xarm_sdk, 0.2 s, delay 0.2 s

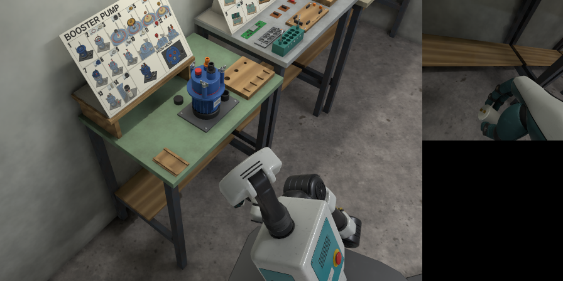R 389 -322 433, 22 16 -96, 62 -78 1, 24, tips 15 25 124, 25 64 125, 6 64 125, -10 43 56, -22 42 51. Base. Camera 96 511 1898, 27 -57 -77, -90 -43 0
arm.set_servo_cartesian([388.8, -322.0, 433.3, 179.3, -15.7, 38.9])
arm.set_gripper_position(215)
arm.move_thumb(15.4, 24.7, 124.2)
arm.move_index(24.6, 63.6, 125.4)
arm.move_middle(6.1, 64.4, 125.2)
arm.move_ring(-10.0, 43.3, 55.7)
arm.move_little(-21.7, 41.7, 51.0)
base.move(0.0, 0.0, 0.0)

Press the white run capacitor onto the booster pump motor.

arm.set_servo_cartesian([388.8, -321.8, 477.6, 179.2, -15.7, 38.9])
arm.set_gripper_position(86)
arm.move_thumb(17.5, 42.4, 120.0)
arm.move_index(22.7, 52.4, 121.7)
arm.move_middle(6.2, 57.2, 122.1)
arm.move_ring(-10.1, 43.6, 55.4)
arm.move_little(-21.1, 40.9, 51.9)
